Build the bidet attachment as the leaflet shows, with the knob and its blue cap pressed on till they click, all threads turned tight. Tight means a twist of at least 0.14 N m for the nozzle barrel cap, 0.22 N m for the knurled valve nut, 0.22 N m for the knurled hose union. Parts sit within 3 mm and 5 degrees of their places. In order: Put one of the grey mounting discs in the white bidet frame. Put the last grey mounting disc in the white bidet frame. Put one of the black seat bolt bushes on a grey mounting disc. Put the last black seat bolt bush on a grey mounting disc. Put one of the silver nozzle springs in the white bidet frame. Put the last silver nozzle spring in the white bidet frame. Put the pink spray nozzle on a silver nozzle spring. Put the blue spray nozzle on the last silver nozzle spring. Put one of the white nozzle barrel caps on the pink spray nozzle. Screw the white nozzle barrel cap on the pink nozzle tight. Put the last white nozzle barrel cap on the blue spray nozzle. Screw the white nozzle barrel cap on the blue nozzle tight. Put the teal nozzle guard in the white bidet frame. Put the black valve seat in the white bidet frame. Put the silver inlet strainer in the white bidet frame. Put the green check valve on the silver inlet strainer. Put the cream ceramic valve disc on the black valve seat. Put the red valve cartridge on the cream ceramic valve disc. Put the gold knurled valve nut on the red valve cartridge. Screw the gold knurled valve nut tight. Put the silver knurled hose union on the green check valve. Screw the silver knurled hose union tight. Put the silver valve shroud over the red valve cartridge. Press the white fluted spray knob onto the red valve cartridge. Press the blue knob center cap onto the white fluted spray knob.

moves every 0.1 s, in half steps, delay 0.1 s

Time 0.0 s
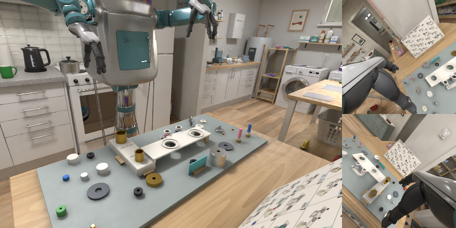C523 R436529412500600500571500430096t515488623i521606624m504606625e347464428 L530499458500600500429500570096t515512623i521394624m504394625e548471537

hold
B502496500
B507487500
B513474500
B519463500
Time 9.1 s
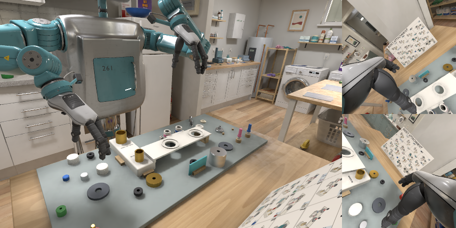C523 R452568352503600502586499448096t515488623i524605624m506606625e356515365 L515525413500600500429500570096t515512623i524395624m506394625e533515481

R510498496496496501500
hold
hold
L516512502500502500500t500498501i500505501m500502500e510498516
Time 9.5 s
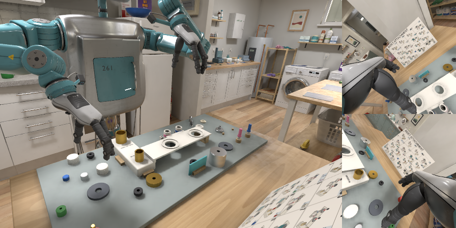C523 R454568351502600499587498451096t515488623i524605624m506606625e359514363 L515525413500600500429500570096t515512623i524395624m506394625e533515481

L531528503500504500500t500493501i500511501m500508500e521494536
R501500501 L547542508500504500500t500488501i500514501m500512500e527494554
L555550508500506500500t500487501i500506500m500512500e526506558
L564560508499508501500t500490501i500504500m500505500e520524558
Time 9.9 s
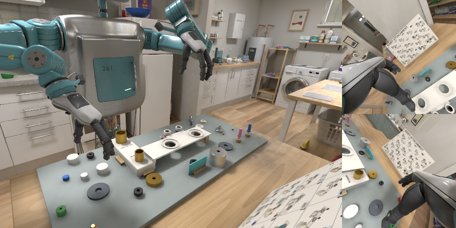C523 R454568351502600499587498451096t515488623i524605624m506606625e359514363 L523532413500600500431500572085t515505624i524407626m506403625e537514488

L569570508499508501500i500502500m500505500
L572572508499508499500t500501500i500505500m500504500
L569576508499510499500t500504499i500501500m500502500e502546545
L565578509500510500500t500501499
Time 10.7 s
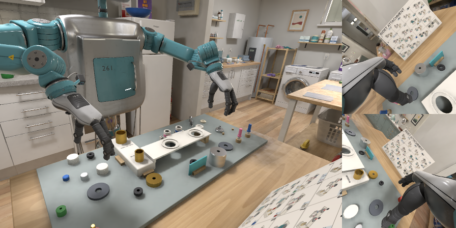C523 R454568351502600499587498451096t515488623i524605624m506606625e359514363 L550563416500600500440500580066t515494625i524412626m506412625e540529508

L547588505499508499500m500499500
L541592505500508500500
L532594505500508500500
L520582503499508499500e490522501
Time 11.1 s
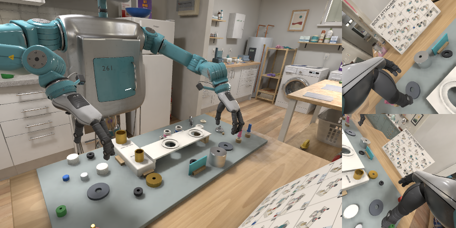C523 R454568351502600499587498451096t515488623i524605624m506606625e359514363 L561585418500600500446500584072t515497624i524410626m507410625e538536511

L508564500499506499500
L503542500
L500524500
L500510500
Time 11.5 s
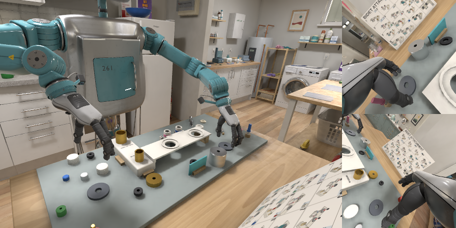C523 R454568351502600499587498451096t515488623i524605624m506606625e359514363 L563597418500600500449500586072t515497624i524410626m507410625e536541510

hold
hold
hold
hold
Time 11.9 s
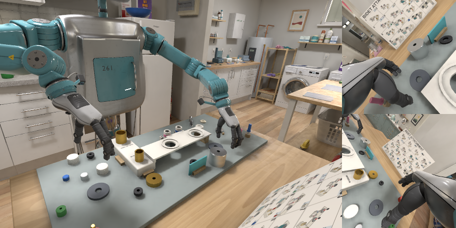C523 R454568351502600499587498451096t515488623i524605624m506606625e359514363 L563598418501600500449501586072t515497624i524410626m507410625e536541510

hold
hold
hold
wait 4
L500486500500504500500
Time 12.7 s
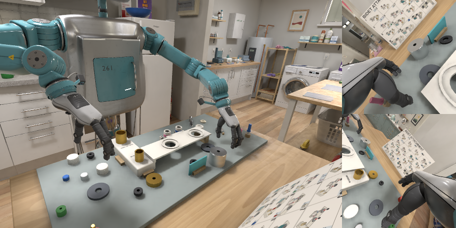C523 R454568351502600499587498451096t515488623i524605624m506606625e359514363 L563598418501600500449501586072t515497624i524410626m507410625e536541510

L500474500500510500500
L500470500499518501500
L499470499499526501500
L494468497500530500500
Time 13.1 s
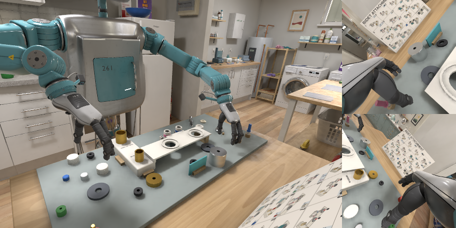C523 R454568351502600499587498451096t515488623i524605624m506606625e359514363 L563593418500600499458501591072t515497624i524410626m507410625e537539511

L490468498500534500500
L486468497500536500500
L482472495500536500500
L477476494500536500500
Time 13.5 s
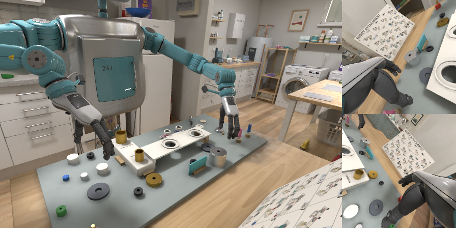C523 R454568351502600499587498451096t515488623i524605624m506606625e359514363 L560586417501600499482501598072t515497624i524410626m507410625e539535511

L472480494501536501500
L469486494500536500500
L468494492500536500500
L468502492500536500500
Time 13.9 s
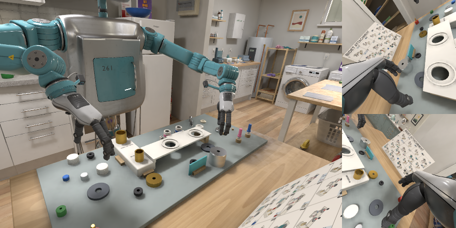C523 R454568351502600499587498451096t515488623i524605624m506606625e359514363 L554582416501600499510501600072t515497624i524410626m507410625e539534509

L469508491500536500500
L470518492501536501500
L473522493501536501500
L479526495500536500500
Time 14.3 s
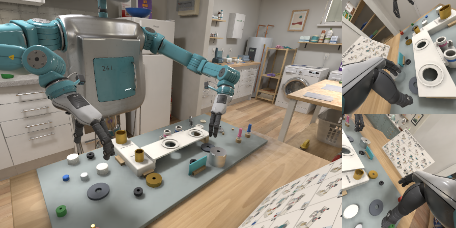C523 R454568351502600499587498451096t515488623i524605624m506606625e359514363 L548584414500600499533501594072t515497624i524410626m507410625e538535504

L483530497500536500500
L489534497500536500500
L492532497500534500500
L496528499500528500500
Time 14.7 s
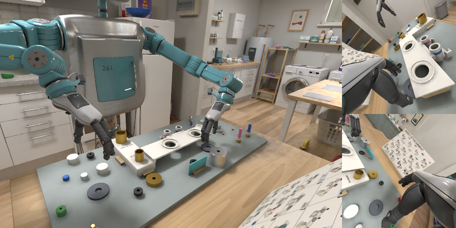C523 R454568351502600499587498451096t515488623i524605624m506606625e359514363 L544591414500600499558501582072t515497624i524410626m507410625e535537497

L499526499500522500500
L500522500500512500500
L500518500
hold
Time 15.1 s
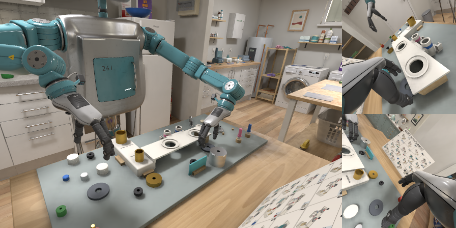C523 R454568351502600499587498451096t515488623i524605624m506606625e359514363 L544597413499600499570501571072t515497624i524410626m507410625e531538490

L500504500
hold
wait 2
L501508499
L503516500
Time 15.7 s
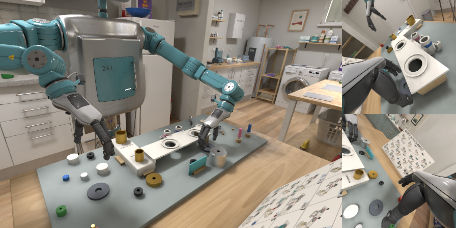C523 R454568351502600499587498451096t515488623i524605624m506606625e359514363 L544598413499600499570501571072t515497624i524410626m507410625e531539490

L501518499
L501516499
L500512500
L500510500
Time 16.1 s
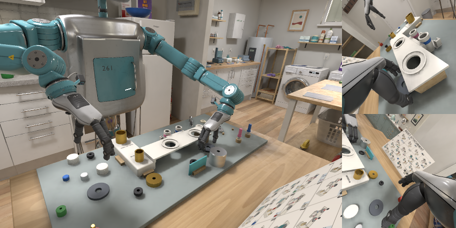C523 R454568351502600499587498451096t515488623i524605624m506606625e359514363 L544601413499600499570501571072t515497624i524410626m507410625e530539488

L500508500
hold
L500502500
hold
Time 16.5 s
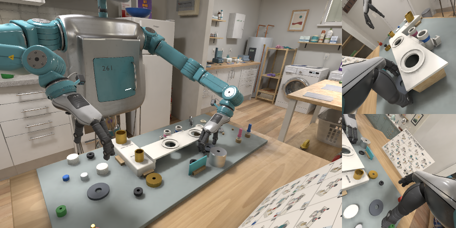C523 R454568351502600499587498451096t515488623i524605624m506606625e359514363 L544603413499600499570501571072t515497624i524410626m507410625e529540488

hold
hold
L500502500
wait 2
Lt500494500i500504500m500505500
hold
Li500504500
Lt500494500i500504500m500505500
Li500504500m500505500
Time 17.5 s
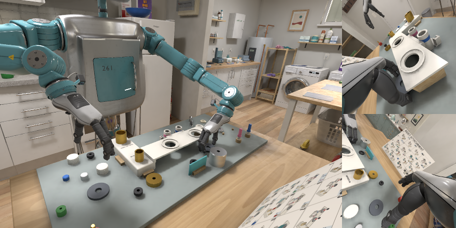C523 R454568351502600499587498451096t515488623i524605624m506606625e359514363 L544603413499600499570501571065t515493624i524414626m507414625e529540488

Lt500495500i500504500m500505500
Lt500495500i500504500m500505500
Lt500495500i500505500m500505500
Lt499500500i500505500m499500500
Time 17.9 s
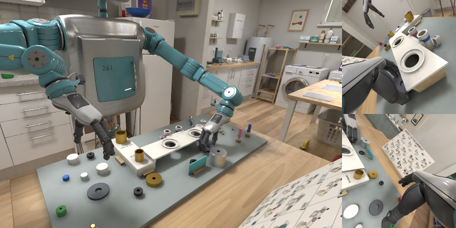C523 R454568351502600499587498451096t515488623i524605624m506606625e359514363 L544603413499600499570501571057t515490624i524418626m507419625e529540488

Lt500499500i500500499m500501500
Lt500494500i500501500m500502500
Lt500493500
Li500502500m500503499
Li500503500
Lm500504499
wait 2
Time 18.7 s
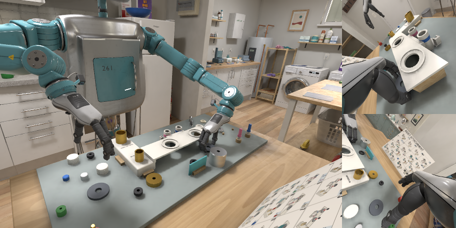C523 R454568351502600499587498451096t515488623i524605624m506606625e359514363 L544603413499600499570501571055t515490624i524420626m506420625e529540488

L501498499
L504492496
L510482487500500500500
L516474479
L512468483500496500500
